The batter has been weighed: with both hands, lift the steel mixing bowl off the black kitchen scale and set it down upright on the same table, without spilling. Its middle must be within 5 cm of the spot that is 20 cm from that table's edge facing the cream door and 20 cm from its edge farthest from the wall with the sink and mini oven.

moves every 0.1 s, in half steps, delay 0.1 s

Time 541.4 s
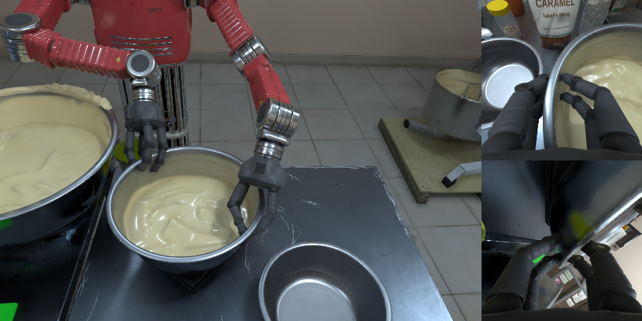C542 R449642401510562422577446466000t518495646i518509646m482510647r482495645e364597469 L507644360477565428404498529000t518506645i518493646m482494645r482507646e509611484

Rt500525485i500464476m500462474r500532479 L502492502m500533477
hold
Rt500524485 L500492502
hold
hold
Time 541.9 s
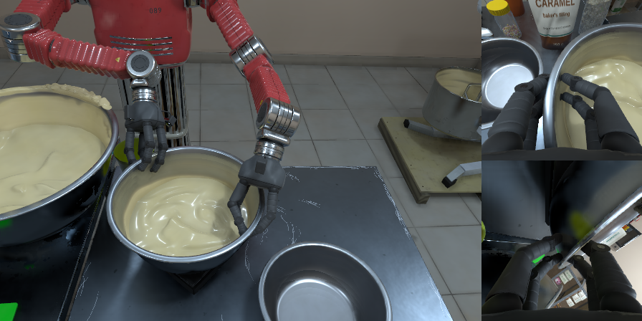C542 R449642401510562423577446466000t518495646i518509646m482510647r482495645e364597469 L507644360477565428404498529000t518506645i518493646m482494645r482507646e509611484

R499492504 L500488502
R501484504 L499480504
R501470504 L501466504
R503452508 L503450506
R501444510 L501444508
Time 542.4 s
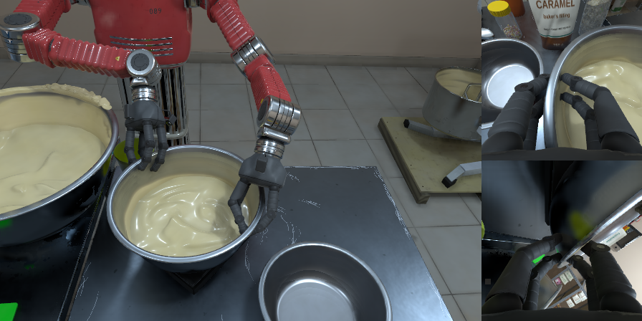C542 R450639401510563423577446465000t519495646i518509646m482509647r482494645e365596468 L508641360477566428404498529000t518507645i518493646m482494645r482507646e511610484

R498446512 L499446510
R499464510 L499462508
hold
L499486504
hold
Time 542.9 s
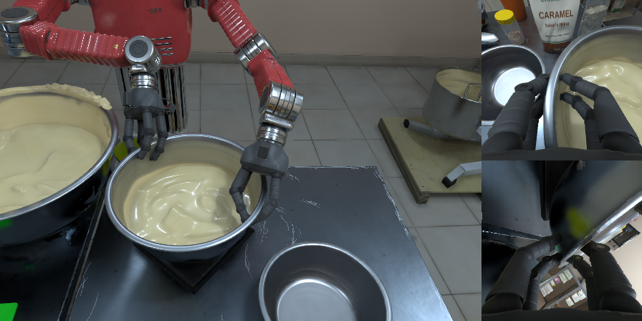C542 R450634402510563423577446466000t519495646i518509646m482509647r482494645e364593468 L508636361477566428404498529000t518506645i518493646m482494645r482507646e512608484

hold
R501486508 L501486508
L505486511498496500500
R505486511496494497500 L513488520498494500500e516526512
R508486513496490497500e490496499 L520486529498492500500e527534522
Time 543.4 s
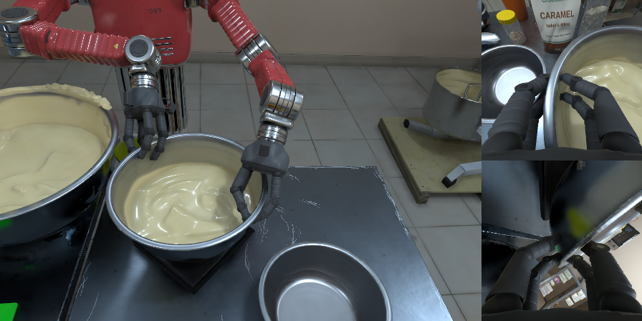C542 R450633402511563423577446467000t519495646i518509646m482509647r482495645e364593468 L509635362478566428404498527000t518506645i518493646m482494645r482507646e514611486

R514486516496486499500e490494499 L531486539498488500500i500535476r500466478e542538532
R518484519494484499500e490496499 L538484548498484500500e553536541
R523484521496480497500e492500499 L549486559498480500500
R530484520496478497500e496500499 L556486566498478500500
R537486523496476497500 L565486573498476500500
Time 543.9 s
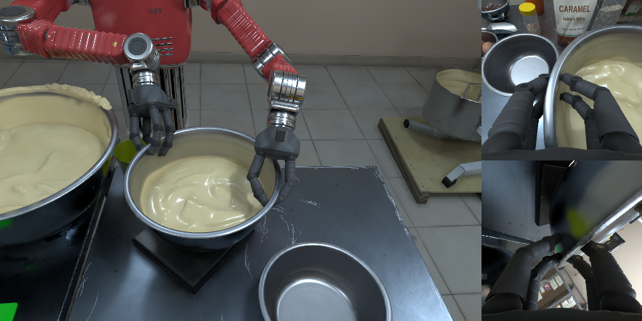C542 R456633405522563426581446478000t519495646i518509646m482509647r482494645e363592468 L520634374489566425401498513000t518506645i518493646m482494645r482507646e527620497

R545488524496474497500 L570490576498476500500
R549488525496476497500 L571490574498476500500
R553490523496478497500e518500502 L573492574498476500500
R560492522496478497500e526500503 L575494573498478500500
R564494523496478497500e532504504 L579496569498480500500
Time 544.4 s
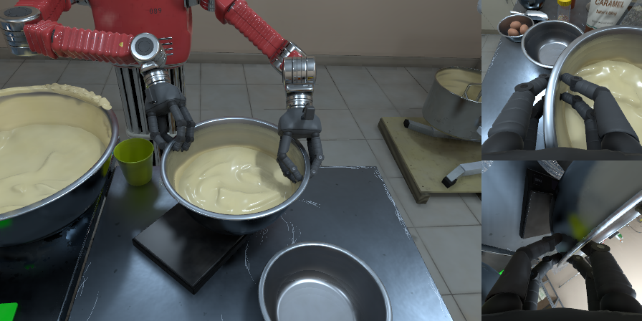C542 R470633410537563432584446496000t519495646i518508646m482509647r482494645e368593469 L540634393505565425400499492000t518506645i518493646m482494645r482507646e543624514

R568502521496480497500e544510506 L580504563498482500500
R572510520496482497500e553516509 L581512559498482500500
R574518518497484496500i500465477m500463473r500533477e559520512 L582518553498484500500
R573522516499486496500e560522516 L581524545500486500500
R569524513497488496500e558524520 L574526536500488500500
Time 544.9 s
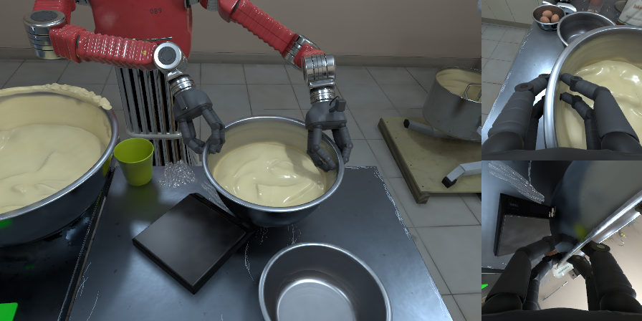C542 R490639413546563438584446508000t519495646i518509646m482509647r482494645e383596472 L561640406515566426402498478000t518506645i518493646m482494645r482507645e552624529

R565526511497488492500e556530520 L571526528498490498500
R557522510498486486500e538530515 L564520523
R546514506497482479500e517532508 L552512517498494498500
R531504506497482477500t500525484i500464476m500463475e500530502 L539504511
R525500507497482475500e494530499 L531502506t501478487i499535475m499533477r499467479
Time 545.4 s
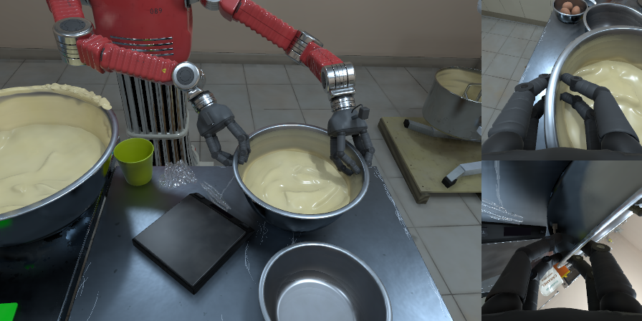C542 R504647414558559443578439516000t519494646i518509646m482509647r482494645e394603477 L576648411519566427404498473000t518507645i518493646m482494645r482507645e554624534

R523496507497480475500e488526498 L530500504
R521494509497478475500e486526498 L528498502
R517494508497480475500e488524496 L522498501498498500500
R515494508497480475500 L520498501
R515494510497480477500 L520498501
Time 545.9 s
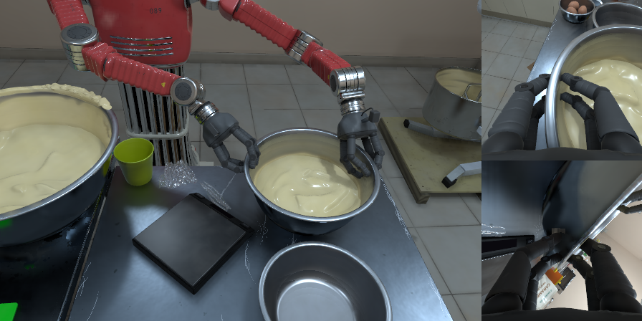C542 R510649413569551449568430522002t519493646i518511646m482509648r482492645e396608479 L582650411519565427404498473000t518507645i518494646m482494645r482507646e554624534

R513492510497482479500 L516498500
R509492509496484481500 L512500502
R507496511496484481500 L510502501
R504496513 L508502501
R500498512 L504502501
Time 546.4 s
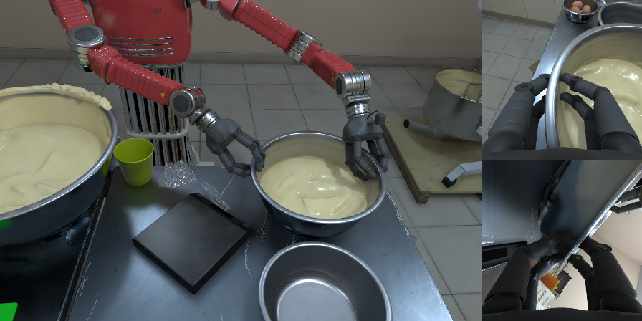C542 R513650412574547453563426525004t519493646i518513646m482510648r482493644e399609481 L585651411519565426404498473000t518506645i518493646m482494645r482507646e553624533

L500502500
L500500502
hold
Rm500462472r500534479
Rt500525485i500461477m500463475r500532480
R498502512t500513494i500479492m500480490r500517493
Rt500499500i500499501m500499500r500501500
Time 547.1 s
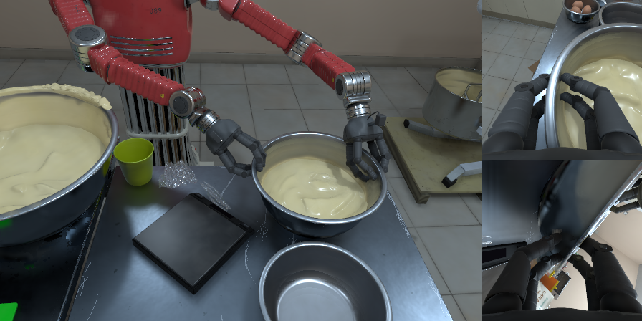C542 R513650412575547453562426526005t519493646i518514647m482511648r482493644e400609481 L586652411519565426404498473000t518506645i518493646m482494645r482507646e553624533

Ri500499500m500501500r500499500 L500500500
Rt500499500
Ri500496498m500500499r500499500
Rt500499499i500496498m500500499r500499500
R497506510t500495499i500499498m500504498r500494500
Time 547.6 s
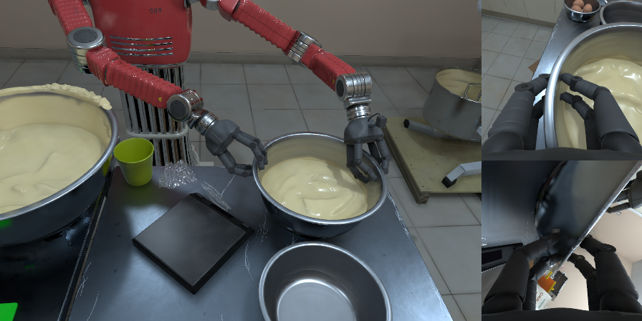C542 R514650413578543455558424528013t519490646i518519648m482513649r482491645e398610481 L586652410519565426404498473000t518506645i518493646m482494645r482507646e553624532

Rt500490500i500503498m500509498r500488501 L497492504500498498500
Rt500486500i500506498m500512497r500485502
Rt500488500i500510498m500511499r500486501 L497492504
Rt500490500i500513498m500510500r500487501
Rt500491501i500515499m500509501r500488501
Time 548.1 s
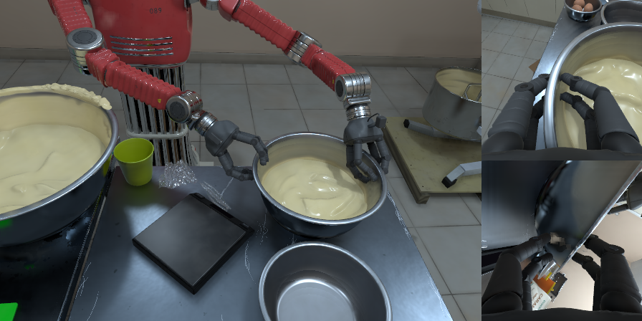C542 R514651413579542455557423529040t519473646i518529646m482527646r482473646e397611481 L586653410520565427404498472000t518506645i518493646m482494645r482507646e553624533

Rt500490500i500514499m500510500r500488500
Rt500491500i500507501m500509500r500491500
Ri500501502m500506500r500495500
Ri500497501r500499500
hold
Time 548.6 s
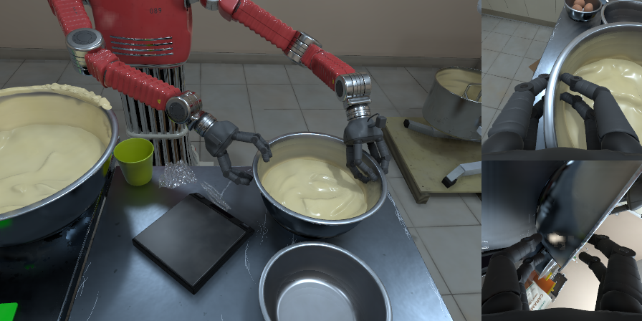C542 R514651414579542456557423529062t519462646i518540647m482538647r482461647e397611481 L586653410520565427404498472000t518506645i518493646m482494645r482507646e553624533

Ri500498500r500501500
R498494502
L498494502
hold
R499494504
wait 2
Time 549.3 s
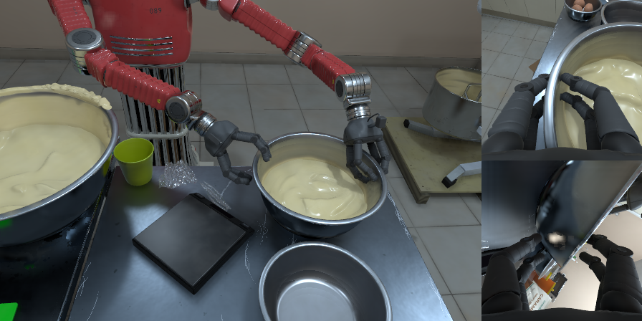C542 R514651414579542456557423529061t519462646i518538646m482538647r482462647e397611481 L586653410520565427404498472000t518506645i518493646m482494645r482507646e553624532

R498494502
hold
R500492502
R499488504
R497480506
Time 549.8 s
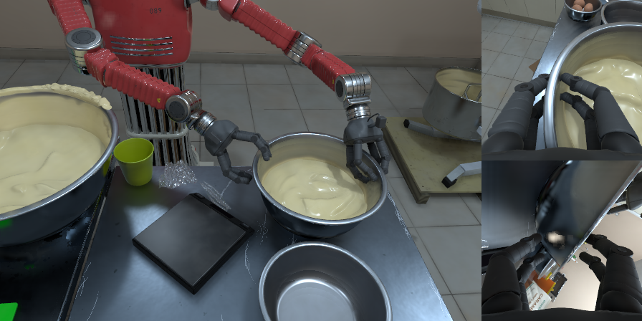C542 R514650414579542456557423529061t519462646i518538646m482538647r482462647e397610480 L586653410520565427404498472000t518506645i518493646m482494645r482507646e553624532

R493472505
R489462507500500502500
R486454512501500504500
R478446515501500508500 L500494502
R469440518502500512500e461450477 L504494501
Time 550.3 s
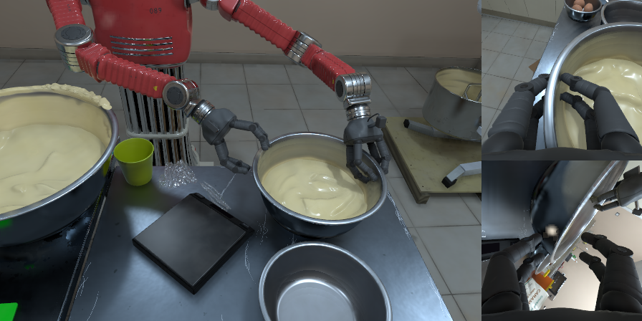C542 R511641416577545456560425528061t519462646i518538646m482538647r482462647e391606476 L586653410520565427404498472000t518506645i518493646m482494645r482507646e553624532

R463440519502500514500 L510494499
R463448521502500514500 L520494499
R471460518503498510500 L526494500
R482472512503498508500 L530494500
R489484507 L524494499
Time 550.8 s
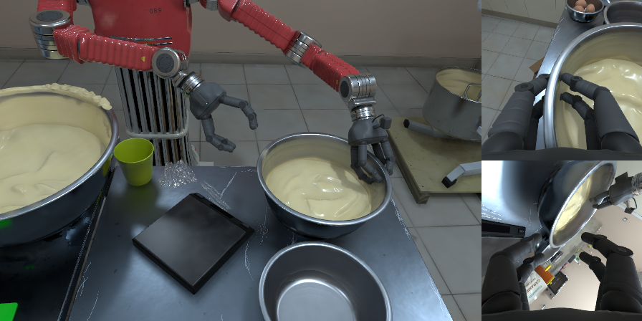C542 R502630420572554457567431527061t519462646i518538646m482538647r482462647e382595472 L590653409519565427404498473000t518506645i518493646m482494645r482507646e552624530

L520494501
L512494502
L508494503
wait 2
L506498503t500484492i499527484m499525485r499475487
Lt500495498i500509497m500508497r500492497
Lt500501500i500500501m500499500r500500501
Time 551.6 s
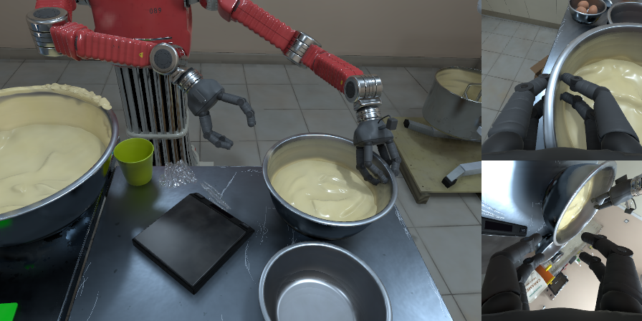C542 R502629420572555457568432527061t519462646i518538646m482538647r482462647e382594472 L592653409519565426404498473000t518507645i518493646m482494646r482508646e552623529

Li500500499r500500499
Lt500500499i500500499r500500499
Lt500500499i500499499m500499499r500500499
Lt500502499i500497499m500497499r500502499
Lt500507500i500490499m500491500r500507499
Lt501513501i500488500m500488501r500512500
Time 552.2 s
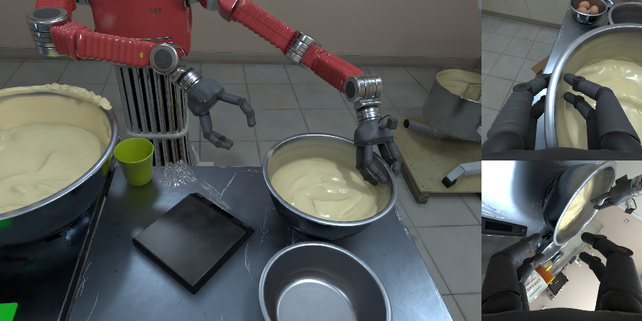C542 R502629420572555457568432527061t519462646i518538646m482538647r482462647e382594472 L593652409520565427404498472005t518511645i518490646m482491645r482512646e552623529

L500500502t500515501i500487501m500486501r500513500
Lt500513501i500488501m500487501r500512501
Lt500510501i500488501m500487501r500510501
Lt500508500i500489500m500489500r500509500
Lt500504500i500493500
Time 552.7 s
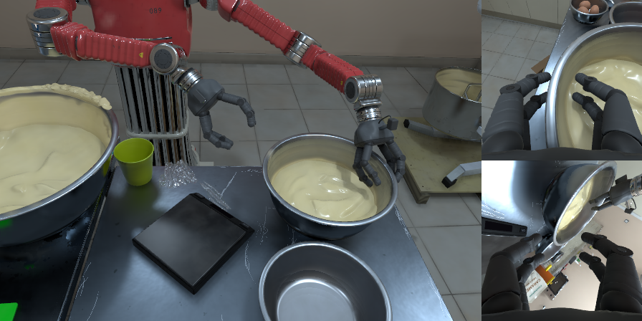C542 R502629420572555457568432527061t519462646i518538646m482538647r482462647e382594472 L593653409520565427404498472044t518531647i518471647m482472647r482529647e552623529

Lt500502500m500496500r500504500
hold
L500494502
L501488504
L503478508
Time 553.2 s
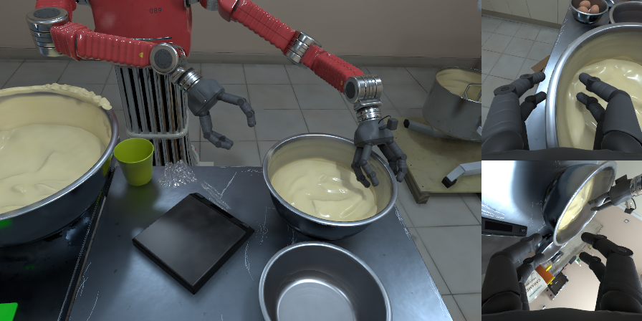C542 R502629420572555457568432527061t519462646i518538646m482538647r482462647e382594472 L593652409520565427404498472052t518534647i518466647m482466647r482534647e552623529

L504462515
L503448521
L504432529
L503422539
L502416549e525472540
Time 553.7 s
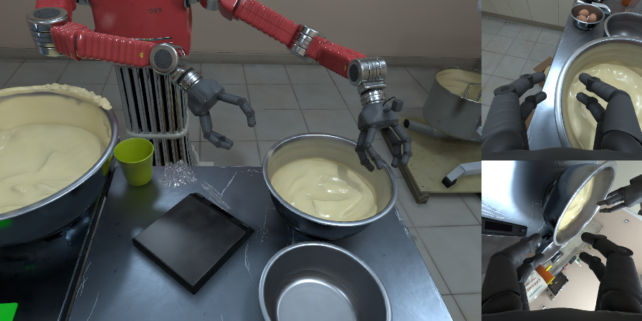C542 R502629420572555457568432527061t519462646i518538646m482538647r482462647e382594472 L594638415521565427404499472052t518534647i518466647m482466647r482534647e557617535

L497422552
L493434550
L494444544
L494462531
R500498502 L495476520
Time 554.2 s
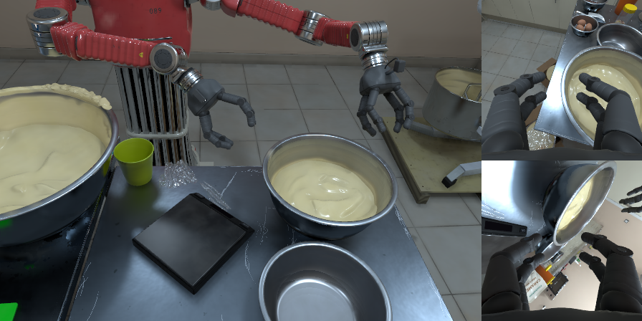C542 R502629420572555457568432527061t519462646i518538646m482538647r482462647e382594472 L592623427521565427404499472052t518534647i518466647m482466647r482534647e562610546

L499488510
hold
L500496502
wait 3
L500498502
L500500502
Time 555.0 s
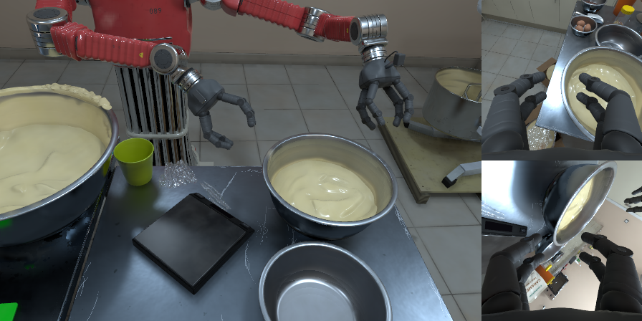C542 R502629420572555457568432527061t519462646i518538646m482538647r482462647e382594472 L592622428520565427404498472052t518534647i518466647m482466647r482534647e562609547

hold
hold
hold
hold
hold
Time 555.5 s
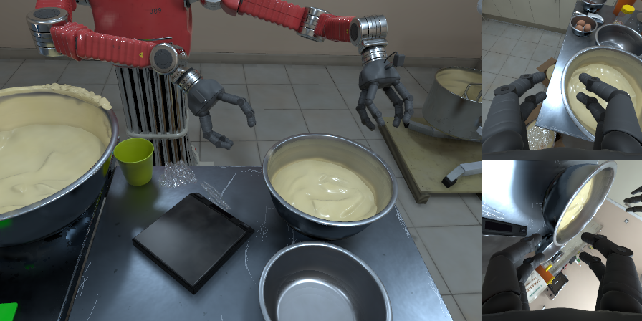C542 R502629420572555457568432527061t519462646i518538646m482538647r482462647e382594472 L592622428520565427404498472052t518534647i518466647m482466647r482534647e562609547

hold
hold
hold
hold
hold
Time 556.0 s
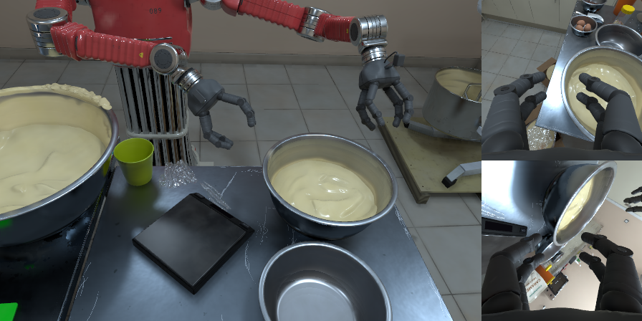C542 R502629420572555457568432527061t519462646i518538646m482538647r482462647e382594472 L592622428520565427404498472052t518534647i518466647m482466647r482534647e562609547

done
